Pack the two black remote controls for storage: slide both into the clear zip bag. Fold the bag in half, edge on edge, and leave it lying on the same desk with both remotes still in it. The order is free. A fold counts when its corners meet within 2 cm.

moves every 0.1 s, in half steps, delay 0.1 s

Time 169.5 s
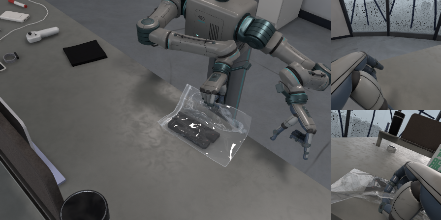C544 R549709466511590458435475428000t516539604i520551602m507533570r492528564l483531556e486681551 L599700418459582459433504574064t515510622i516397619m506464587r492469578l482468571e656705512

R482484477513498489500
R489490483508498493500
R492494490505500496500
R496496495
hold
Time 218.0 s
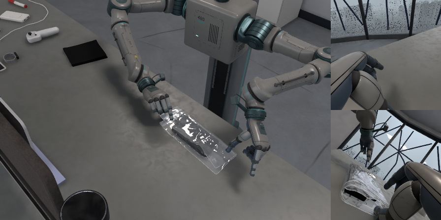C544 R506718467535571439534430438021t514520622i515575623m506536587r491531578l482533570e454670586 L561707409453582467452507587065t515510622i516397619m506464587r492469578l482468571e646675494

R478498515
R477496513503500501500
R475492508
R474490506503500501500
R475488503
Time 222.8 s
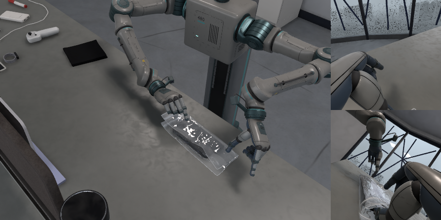C544 R520717465542567439538426445021t514520622i515575623m506536587r491531578l482533570e457673579 L561707409453582467452507587065t515510622i516397619m506464587r492469578l482468571e646675494

hold
hold
R498500501
R495500504
R492500507
R488500509
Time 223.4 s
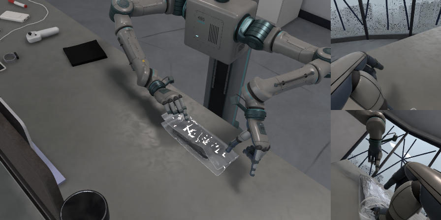C544 R519717466542567439538426445021t514520622i515575623m506536587r491531578l482533570e456673580 L561707409453582467452507587065t515510622i516397619m506464587r492469578l482468571e646675494

R485500512
R484500513
R480500514
R480500514
R477500513503500501500
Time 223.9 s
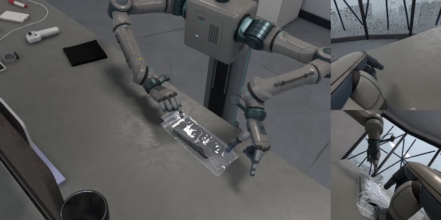C544 R515717469542567439538426445021t514520622i515575623m506536587r491531578l482533570e454671584 L561707409453582467452507587065t515510622i516397619m506464587r492469578l482468571e646675494

R477500513
R475500514503500501500
R475498512503500503500
R472496505503502503500
R470492501503504503500
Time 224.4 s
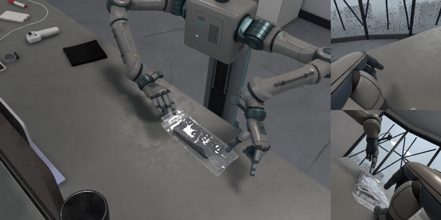C544 R508717472540569440539428443021t514520622i515575623m506536587r491531578l482533570e454667587 L561707409453582467452507587065t515510622i516397619m506464587r492469578l482468571e646675494

R466488496505506502500
R465484492505508502500
R468486489503508503500e505476502
R470486490503508503500
R480490493
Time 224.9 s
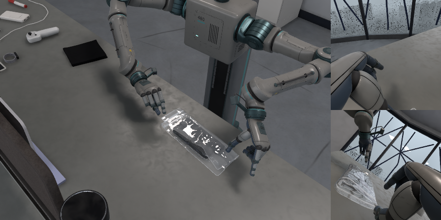C544 R499714470535573441536431437021t514520622i515575623m506536587r491531578l482533570e454661589 L561707409453582467452507587065t515510622i516397619m506464587r492469578l482468571e646675494

R488494496503504501500
hold
R497498499
hold
hold
R507498502
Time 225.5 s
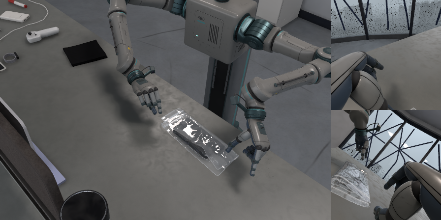C544 R497713470533573441536432436021t514520622i515575623m506536587r491531578l482533570e455660589 L561707409453582467452507587065t515510622i516397619m506464587r492469578l482468571e646675494

R515494505500498500500
R527488509501496502500
R539484511503496501500
R549484511503496501500
R555486508503498501500
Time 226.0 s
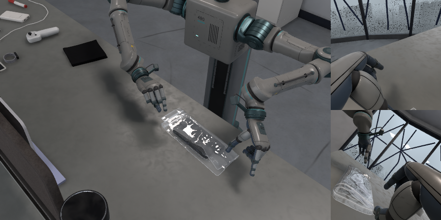C544 R504710472534574443538433436021t514520622i515575623m506536587r491531578l482533570e455659589 L561707409453582467452507587065t515510622i516397619m506464587r492469578l482468571e646675494

R555490504503498501500
R554496500503498501500
R551504497
R541508495
R523514493
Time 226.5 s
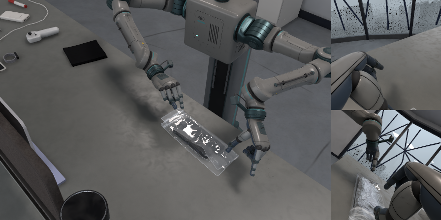C544 R518709472534576444539435435021t514520622i515575623m506536587r491531578l482533570e453671588 L561707409453582467452507587065t515510622i516397619m506464587r492469578l482468571e646675494

R510518494
R503520492
R496520491
R492518490
R489514489
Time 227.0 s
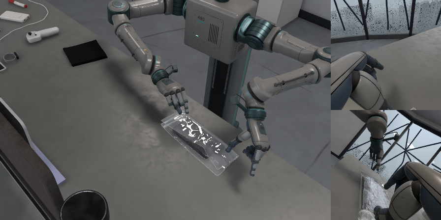C544 R520714470534575444539434435021t514520622i515575623m506536587r491531578l482533570e453677586 L561707409453582467452507587065t515510622i516397619m506464587r492469578l482468571e646675494

R489510489e506480489
R487506488
R487504488
R489504487
R488502485
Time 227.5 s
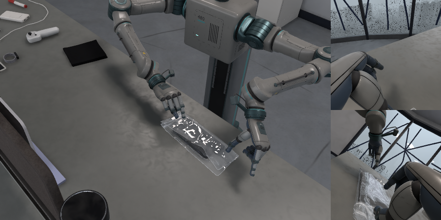C544 R517716467535575444539434436021t514520622i515575623m506536587r491531578l482533570e455671582 L561707409453582467452507587065t515510622i516397619m506464587r492469578l482468571e646674494

R486500486
R487498488
R486498486
R489500487
R486500486
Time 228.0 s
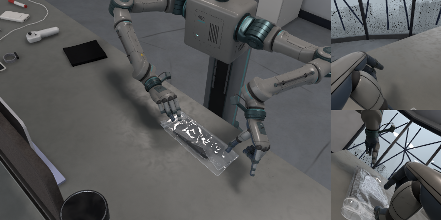C544 R513716463535575444539434435021t514520622i515575623m506536587r491531578l482533570e458667579 L561707409453582467452507587065t515510622i516397619m506464587r492469578l482468571e646674494

R487502488
R489502487
R489502489
R492502490
R496504495
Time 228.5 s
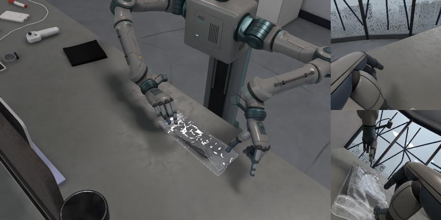C544 R510716460535576444539434435021t515520622i515575623m506536587r491531578l482533570e460665577 L561707409453582467452507587065t515510622i516397619m506464587r492469578l482468571e646674494

R497504497
hold
hold
Rt501500500
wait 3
R500498500
R500494500
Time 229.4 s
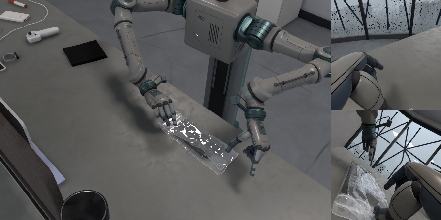C544 R509717459534576444539435435021t515520622i515575623m506536587r491531578l482533570e460665577 L561707409453582467452507587065t515510622i516397619m506464587r492469578l482468571e646674494

R498490501
R498486501
R498482501
R495480504
R490480506
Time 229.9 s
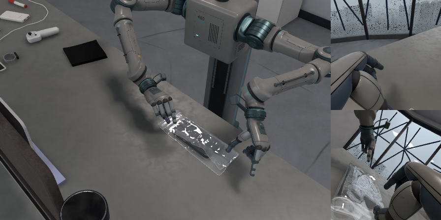C544 R509713460534576444539435435021t515520622i515575623m506536587r491531578l482533570e460662578 L561707409453582467452507587065t515510622i516397619m506464587r492469578l482468571e646674494

R481480507
R472484511
R467488513
R465492514
R465498514e499488513
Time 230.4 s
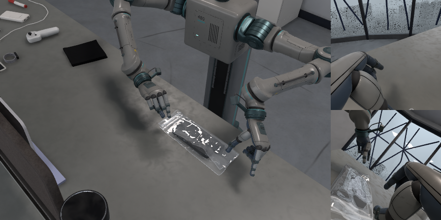C544 R503709462534576444539435435021t515520622i515575623m506536587r491531578l482533570e459658581 L561707409453582467452507587065t515510622i516397619m506464587r492469578l482468571e646674494

R466504511e500492511
R471506507e498498507
R479506506e497500503
R487506505
R494504502
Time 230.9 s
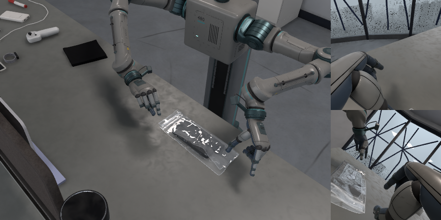C544 R495710465535576444539435435021t515520622i515575623m506536587r491531578l482533570e459656584 L561707409453582467452507587065t515510622i516397619m506464587r492469578l482468571e646675494

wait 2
R500500500
hold
L500504500
L497512499
L497522499
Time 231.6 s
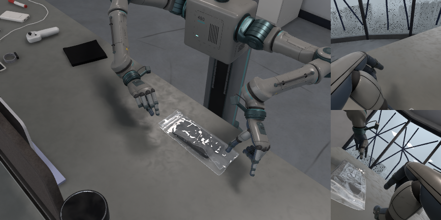C544 R494710465534576444539435435021t515520622i515575623m506536587r491531578l482533570e459656584 L561707409453582467452507587065t515510622i516397619m506464587r492469578l482468571e646675494

L495528498501500497500
L495532498
L494534496501500497500
L494530496501500497500
L495524493
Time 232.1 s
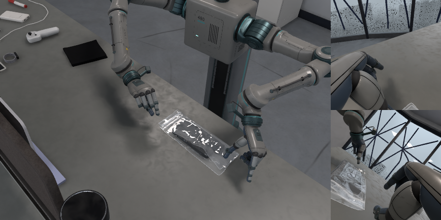C544 R494710465534576444539435435021t515520622i515575623m506536587r491531578l482533570e459656584 L560715409454583468452507587065t515510622i516397619m506464587r492469578l482468571e644673492

L494518491
L492512490
L491506488
L490504487
L490502487
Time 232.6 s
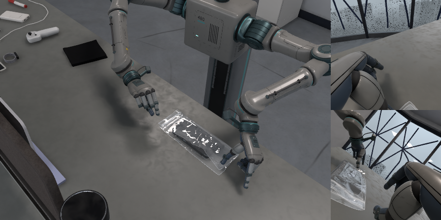C544 R494710465534576444539435435021t515520622i515575623m506536587r491531578l482533570e459656584 L558719406455583468452507587065t515510622i516397619m506464587r492469578l482468571e640669490

L490502487
L490502487
L490504487
L492504490
L494504491
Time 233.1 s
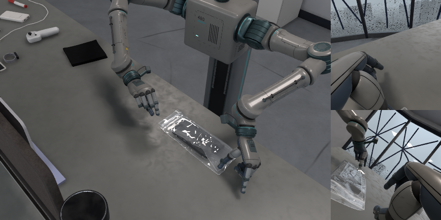C544 R494710465534576444539435435021t515520622i515575623m506536587r491531578l482533570e459656584 L555720402455583468452508587065t515510622i516397619m506464587r492469578l482468571e635666488

L498504494
hold
hold
L500500500
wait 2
L500498500
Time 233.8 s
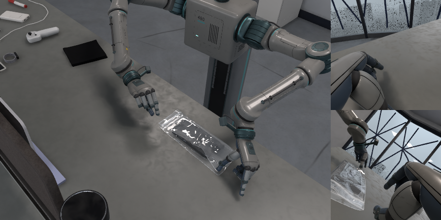C544 R494710465534576444539435435021t515520622i515575623m506536587r491531578l482533570e459656584 L555721401455583468452508587065t515510622i516397619m506464587r492469578l482468571e634665487

L500494500
L500490500
L500486500
L503482501
L508478503499500503500
